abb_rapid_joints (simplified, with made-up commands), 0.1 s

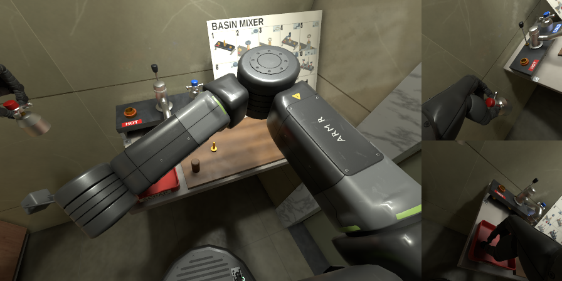R joints 102 -8 -97 114 -121 102 -58, 335 120 916, 6 0 -100, 100 -3 6, 0, tips 16 36 124, 17 57 126, 6 45 63, -10 43 56, -22 42 51. L joints 124 73 -97 106 93 -73 18, 479 346 1073, 0 0 -100, -96 28 0, 9, tips 15 -29 124, 15 -61 125, 6 -45 63, -10 -43 56, -22 -42 51. Torso joints 243. Base. Head -11 46. Camera 113 -12 1326, 62 -13 -78, -19 -98 2
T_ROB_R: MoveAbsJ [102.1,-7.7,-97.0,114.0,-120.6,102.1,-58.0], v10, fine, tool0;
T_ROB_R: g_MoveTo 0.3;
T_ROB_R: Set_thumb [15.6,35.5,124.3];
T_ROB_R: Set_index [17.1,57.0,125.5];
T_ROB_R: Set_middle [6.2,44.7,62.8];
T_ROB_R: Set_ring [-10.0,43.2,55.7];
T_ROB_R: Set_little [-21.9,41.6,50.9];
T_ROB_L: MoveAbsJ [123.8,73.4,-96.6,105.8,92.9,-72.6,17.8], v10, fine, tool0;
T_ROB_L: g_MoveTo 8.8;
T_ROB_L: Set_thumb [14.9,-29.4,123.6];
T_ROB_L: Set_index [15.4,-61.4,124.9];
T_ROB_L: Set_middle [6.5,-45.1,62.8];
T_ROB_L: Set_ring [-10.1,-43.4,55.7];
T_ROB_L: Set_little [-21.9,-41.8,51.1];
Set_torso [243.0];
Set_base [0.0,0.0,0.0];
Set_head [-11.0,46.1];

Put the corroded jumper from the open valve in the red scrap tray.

T_ROB_R: g_MoveTo 6.9;
T_ROB_R: Set_thumb [15.7,31.2,124.3];
T_ROB_R: Set_index [16.1,61.4,125.6];
T_ROB_R: Set_middle [6.2,44.7,64.8];
T_ROB_R: Set_ring [-10.0,42.2,57.7];
T_ROB_R: Set_little [-21.9,40.6,51.9];
T_ROB_L: MoveAbsJ [123.8,73.4,-96.6,105.7,92.9,-72.7,17.8], v10, fine, tool0;
T_ROB_L: g_MoveTo 0.0;
T_ROB_L: Set_thumb [17.9,-47.4,117.6];
T_ROB_L: Set_index [18.5,-42.9,117.9];
T_ROB_L: Set_ring [-10.3,-43.7,55.4];
T_ROB_L: Set_little [-21.3,-41.2,51.2];
Set_base [-0.1,-0.1,0.0];
